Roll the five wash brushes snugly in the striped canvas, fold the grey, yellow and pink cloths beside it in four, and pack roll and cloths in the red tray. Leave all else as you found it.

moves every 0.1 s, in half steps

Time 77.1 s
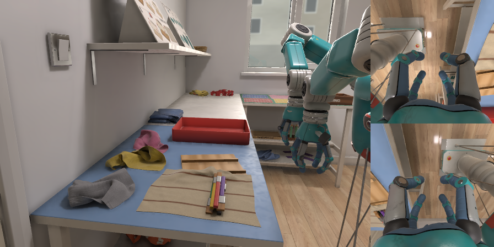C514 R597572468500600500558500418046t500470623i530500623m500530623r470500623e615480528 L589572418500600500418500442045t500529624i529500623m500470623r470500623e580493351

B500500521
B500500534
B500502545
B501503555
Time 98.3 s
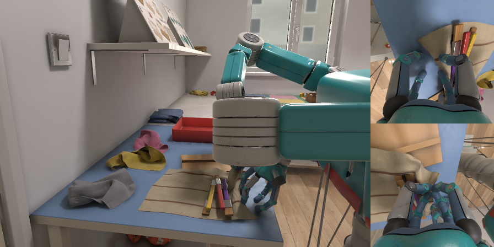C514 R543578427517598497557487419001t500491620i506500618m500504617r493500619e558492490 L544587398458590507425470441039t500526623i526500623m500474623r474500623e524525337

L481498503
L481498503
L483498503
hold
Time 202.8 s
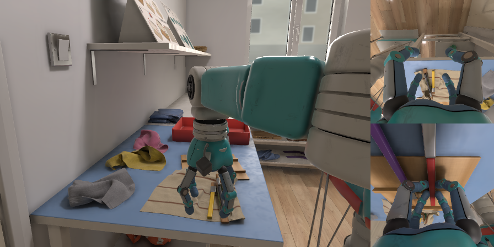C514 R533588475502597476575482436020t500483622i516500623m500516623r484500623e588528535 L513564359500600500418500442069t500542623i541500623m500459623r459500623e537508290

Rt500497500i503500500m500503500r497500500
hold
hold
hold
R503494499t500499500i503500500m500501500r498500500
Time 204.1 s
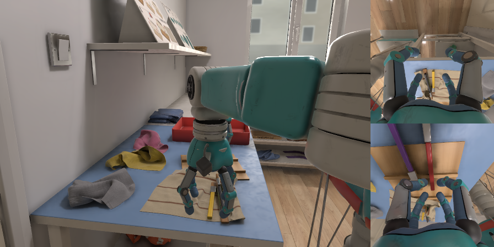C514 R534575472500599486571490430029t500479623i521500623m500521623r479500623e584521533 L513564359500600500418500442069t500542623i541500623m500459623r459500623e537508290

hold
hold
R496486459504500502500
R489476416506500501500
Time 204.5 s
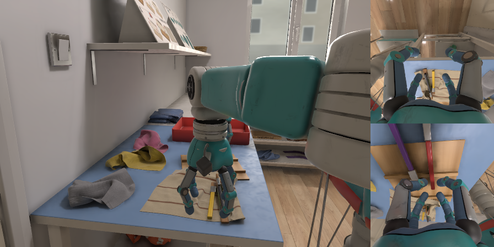C514 R533574469500599486571490430029t500479623i521500623m500521623r479500623e581521531 L514564359500600500418500442069t500542623i541500623m500459623r459500623e537508290

R485474397509502500500e420490434
R486476398509502500500e423486426
R489480397506500501500e428488420
R491486397506500501500
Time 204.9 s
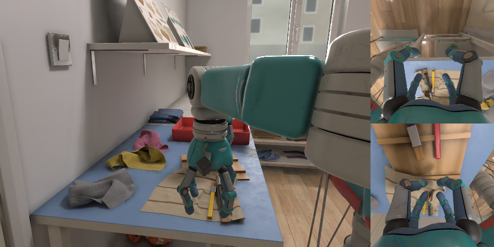C514 R530570447500600493571495430029t500479623i521500623m500521623r479500623e565519515 L513564359500600500418500442069t500542623i541500623m500459623r459500623e537508290

R491490397506502501500
R490494395506502501500
R492500396506500501500
R493508398508500501500
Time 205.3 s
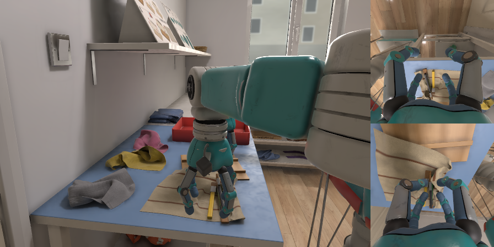C514 R528569425500600498570498429029t500479623i521500623m500521623r479500623e553518495 L513565359500600500418500442069t500542623i541500623m500459623r459500623e537508290

R493516398508502501500
R491528402506502501500
R493546412506500501500
R494558430506500501500
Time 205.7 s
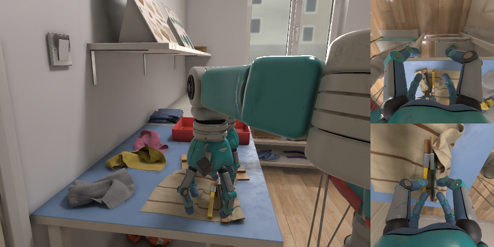C514 R527576405500600504570503428029t500479623i521500623m500521623r479500623e548521472 L513565359500600500418500442069t500542623i541500623m500459623r459500623e537508290

R498540460e498516451
R501514487
hold
hold
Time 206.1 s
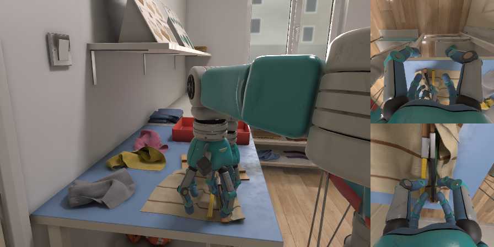C514 R526581400500600506570504428029t500479623i521500623m500521623r479500623e548523466 L513564359500600500418500442069t500542623i541500623m500459623r459500623e537508290

R500506500
R500514500
R502518501
R502516501
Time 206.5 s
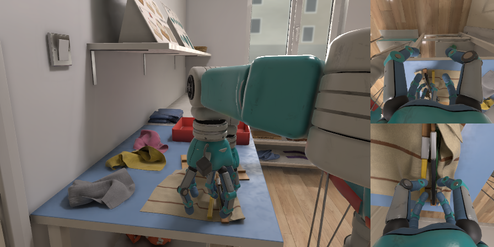C514 R526584400500600506570504428029t500479623i521500623m500521623r479500623e548524466 L513565359500600500418500442069t500542623i541500623m500459623r459500623e537508290

R502516501
R501516503
hold
R500502500
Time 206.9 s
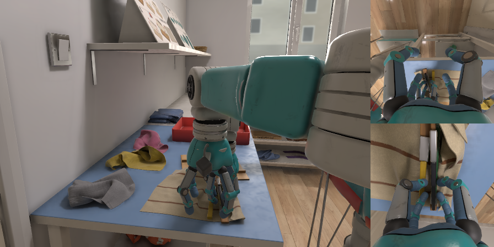C514 R526588400500600505570504428029t500479623i521500623m500521623r479500623e548527466 L513565359500600500418500442069t500542623i541500623m500459623r459500623e537508290

hold
Rt500505500i495500500m500494500r504500501
hold
Rt500505500i495500500m500494500r504500500
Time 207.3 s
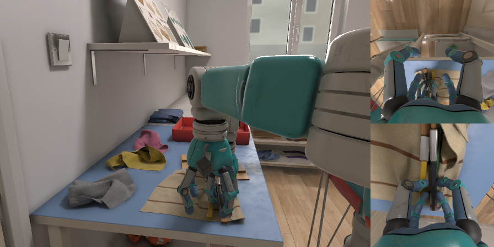C514 R526588400500600505570504428023t500482623i519500623m500518624r481500624e548527466 L513564359500600500418500442069t500542623i541500623m500459623r459500623e537508290

Rt500505500i495500500m500494500r506500500
Rt500505500i495500500m500494500r506500500
R502496501t500505500i495500500m500494500r506500500
Rt500501499i498500499m500497499r502500499
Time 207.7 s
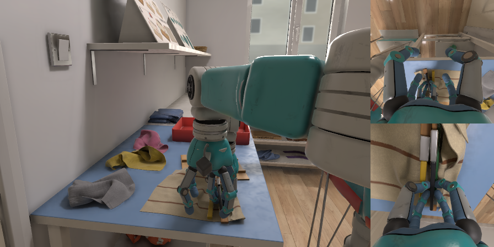C514 R526588400500600505570504428014t500487624i515500624m500514625r485500624e548527466 L513564359500600500418500442069t500542623i541500623m500459623r459500623e537508290

Rt500504497i493500496m500492495r507500496
Rt500508495i488500493m500487492r512500493
Rt500510495i487500493m500485492r514500493
Rm500487493r513500493
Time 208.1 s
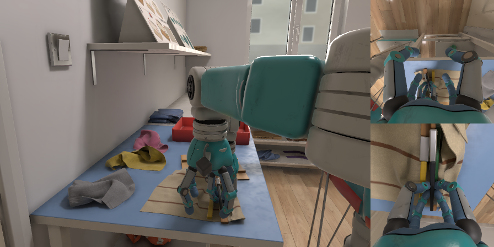C514 R526588400500600505570504428011t500488623i513500622m500512623r487500623e548527466 L513564359500600500418500442069t500542623i541500623m500459623r459500623e537508290

hold
Rt500508496m500487493
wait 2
R495484502498498499500
R489472504
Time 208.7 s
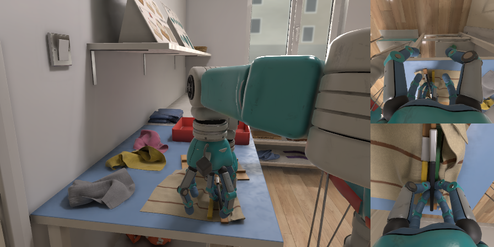C514 R525586400500600505570503429011t500488623i513500622m500512623r487500623e548526467 L513564359500600500418500442069t500542623i541500623m500459623r459500623e537508290

R487466505500498500500
R489464506500496500500
R490464507498496499500
R491466509498496499500
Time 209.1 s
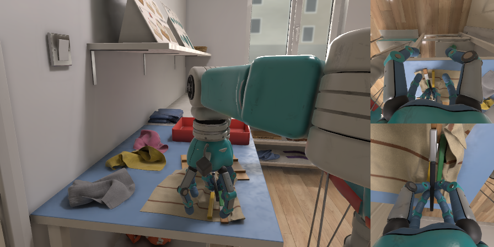C514 R522579402500600504572502430011t500488623i513500622m500512623r487500623e548523468 L513564359500600500418500442069t500542623i541500623m500459623r459500623e537508290

R491464509500496500500
R494466508500496500500
R498478505
hold
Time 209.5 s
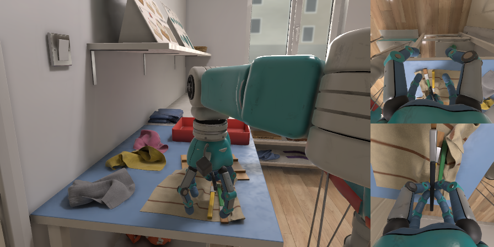C514 R521574403501600504573502432011t500488623i513500622m500512623r487500623e548520469 L513564359500600500418500442069t500542623i541500623m500459623r459500623e537508290

hold
hold
R511492535499500508500
R519486570496500514500e510486590
R522484589495500515500
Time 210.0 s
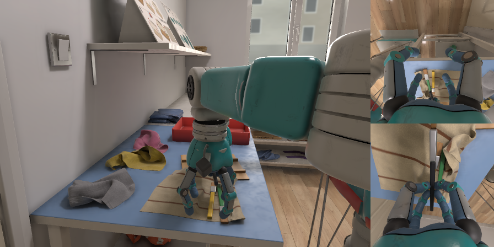C514 R523573410495600502573505432011t500488623i513500622m500512623r487500623e549519478 L513565359500600500418500442069t500542623i541500623m500459623r459500623e537508290

R524488585497500516500
R526490584497500516500
R527492587497500516500
R527494587497498516500
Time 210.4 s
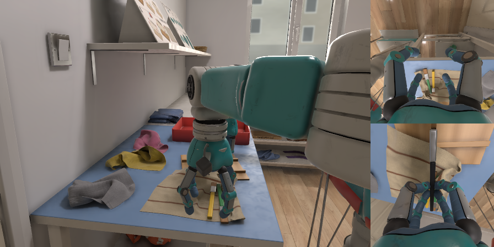C514 R527571429483599499572512432011t500488623i513500622m500512623r487500623e555517499 L513564359500600500418500442069t500542623i541500623m500459623r459500623e537508290

R529498583498498514500
R529502583498500514500i489499495r512499494
R528504585497500516500
R531506584497500516500e575496582
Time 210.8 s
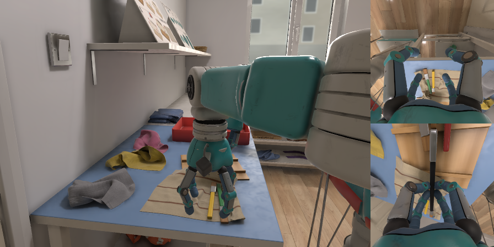C514 R532572447472596497571518432011t500488623i513500622m500512623r487500623e568517518 L513565359500600500418500442069t500542623i541500623m500459623r459500623e537508290

R531510582498500514500e580496575
R530514581498500514500e587500569
R530518581497500516500e598498565
R529526577497500516500e602500561
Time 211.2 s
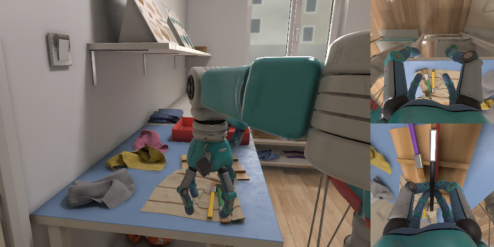C514 R538575464461592494568525431011t500488623i513500623m500512623r487500623e587517534 L513564359500600500418500442069t500542623i541500623m500459623r459500623e537508290

R529532572498500514500
R521536555498500510500
R512532536498500510500
R510532526499500508500
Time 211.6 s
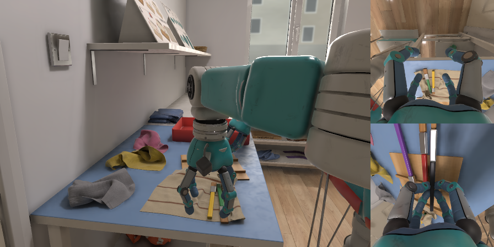C514 R542583476453588492566529431011t500488623i513500623m500512623r487500623e603518541 L513564359500600500418500443069t500542623i541500623m500459623r459500623e537508290

R507528523499500508500t500506497i492499496m500490495r509499496
R504516515t500502499i497500499m500496499r503500499
Rt500499500i501500500m500501500r499500500
Rt500498500i502500500m500502500r498500500
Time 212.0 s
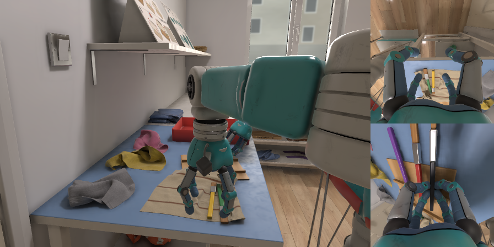C514 R543587480450586492565531431013t500487623i513500623m500513624r486500623e607519543 L513564359500600500418500442069t500542623i541500623m500459623r459500623e537508290

Rt500497500i503500500m500503500r497500500
R503498499t500496500i504500500m500504500r496500500
Rt500494500i506500500m500507500r494500500
Rt500496500i504500500m500505500r496500500
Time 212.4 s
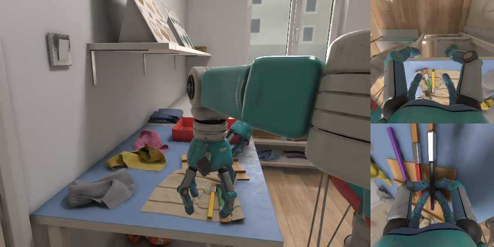C514 R543587480450586492565531431022t500482623i517500623m500517624r482500623e607519543 L513564359500600500418500442069t500542623i541500623m500459623r459500623e537508290

hold
hold
R501494498t500498500i502500500m500502500r498500500
R504480491501504492500
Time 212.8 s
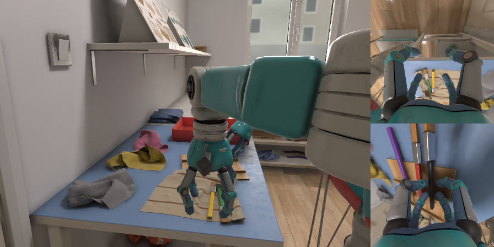C514 R543587479450586492565531431027t500480623i520500623m500520624r480500623e607519543 L513564359500600500418500442069t500542623i541500623m500459623r459500623e537508290

R508462482504510482500t500497500i503500500m500503500r497500500
R511454476504512476500
R512454477504512476500t500497500i503500500m500503500r497500500
R512454477504512476500
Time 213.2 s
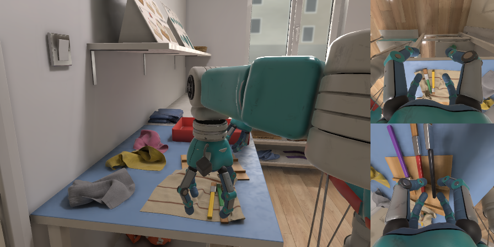C514 R545579476463593498564523426033t500477623i523500623m500523624r477500623e599515540 L513564359500600500418500442069t500542623i541500623m500459623r459500623e537508290

R512456479505510478500i502500500
R508472486504506486500
R504490495501502494500
hold
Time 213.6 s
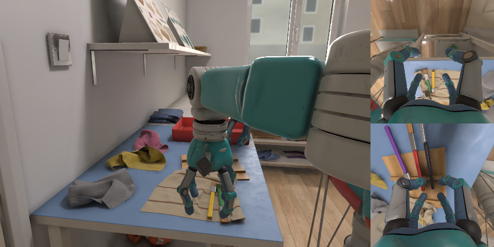C514 R547573473474597502562518424036t500475623i525500623m500524624r475500623e593513537 L513564359500600500418500442069t500542623i541500623m500459623r459500623e537508290

hold
R488486464499502497500
R473476427499502493500i499500500m500498499r502500499
R465474410500502491500t500501500m500499500r501500500
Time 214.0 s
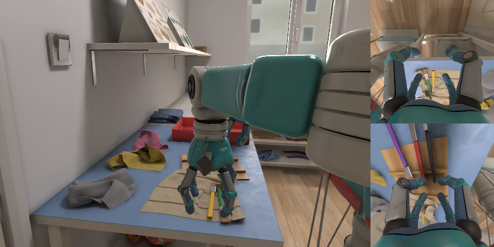C514 R544571465477597501562516423036t500475623i525500623m500524624r476500623e584514532 L513564359500600500418500442069t500542623i541500623m500459623r459500623e537508290

R465478410500502491500m500498499e406498425
R465484410499502493500t500504499i494500498m500493498r506500498e418494424
R464488408499504493500t500500501i499500500m500499500r501500500
R464492409497504492500t500501500
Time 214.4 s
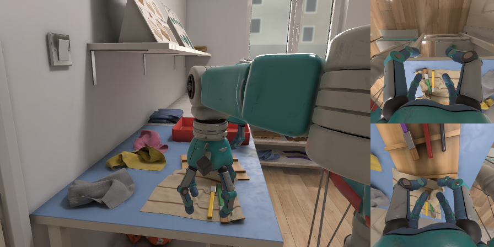C514 R537568446483598502561512422029t500478623i521500622m500520622r479500622e566513515 L513564359500600500418500442069t500542623i541500623m500459623r459500623e537508290

R465496412498502490500i501500501m500501501r499500501
R465500412500502491500m500502501r499500501
R465506410499502493500t500501500i499500500m500499500r501500500
R465512412497502492500i499500500m500501500r501500500
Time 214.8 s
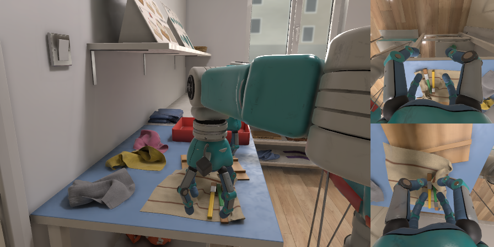C514 R529569427490599501561507421031t500477623i522500623m500522623r478500623e554515496 L513565359500600500418500442069t500542623i541500623m500459623r459500623e537508290

R464518414497502492500m500499500
R467528417499502493500
R470540421499502493500t500501500i499500500m500498500r502500500
R475554432499504493500m500499500r501500500
